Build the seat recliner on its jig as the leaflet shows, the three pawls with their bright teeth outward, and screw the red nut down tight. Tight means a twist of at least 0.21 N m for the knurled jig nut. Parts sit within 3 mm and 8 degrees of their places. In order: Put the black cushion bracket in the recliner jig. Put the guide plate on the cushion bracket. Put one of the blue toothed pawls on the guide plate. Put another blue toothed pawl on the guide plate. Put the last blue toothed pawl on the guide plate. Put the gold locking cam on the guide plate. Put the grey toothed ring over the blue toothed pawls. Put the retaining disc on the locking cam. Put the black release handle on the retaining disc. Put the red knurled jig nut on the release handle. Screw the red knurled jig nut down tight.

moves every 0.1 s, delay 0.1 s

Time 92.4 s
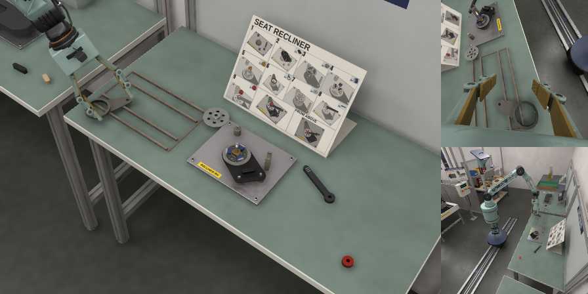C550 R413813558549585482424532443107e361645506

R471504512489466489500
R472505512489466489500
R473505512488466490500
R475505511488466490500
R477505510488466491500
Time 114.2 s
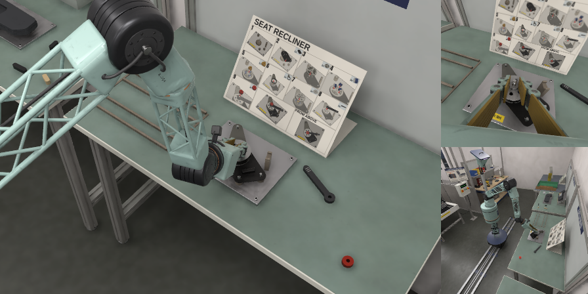C550 R512820519533562571591500458025e461652444

hold
R500500500500500500510
hold
hold
hold
hold
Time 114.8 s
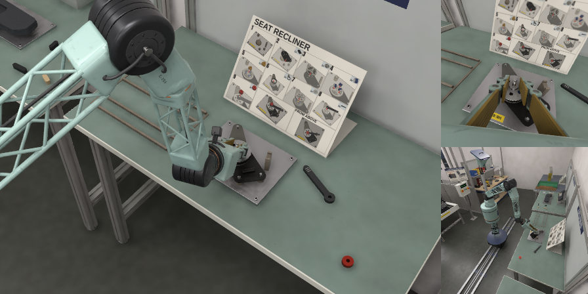C550 R512820519533562572591500458035e461653444

hold
R500495500
R500488499500500500519
R504479498500498500500
R509475495500496500500
R520475489500492500500
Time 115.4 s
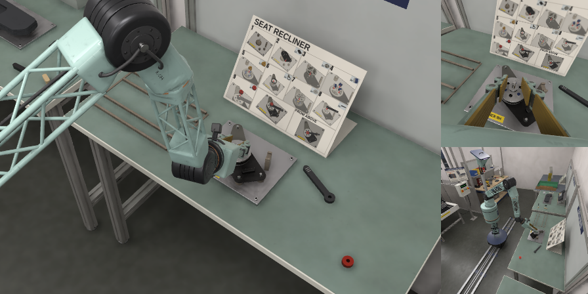C550 R512815519533561572591500459049e460649442

R530478483501489500500
R540485476501487501500
R546490472501487501500
R549494469501487500500
R550498468501488500500
